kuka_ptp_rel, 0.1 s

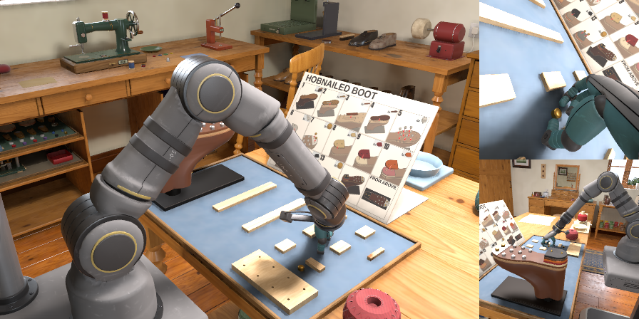R joints 9 35 -10 108 76 32 -111, 520 -49 5, 0 0 -100, 87 50 0, 13, tips 14 21 90, 14 58 91, 5 37 62. Torso joints 501. Base. Camera -140 -553 609, 58 69 -43, 76 -64 -1

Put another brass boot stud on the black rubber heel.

GRIP(7.5)
SET_thumb({thumb_x 0.0, thumb_y 1.0, thumb_z 0.0})
SET_index({index_x 0.0, index_y -1.0, index_z -0.1})
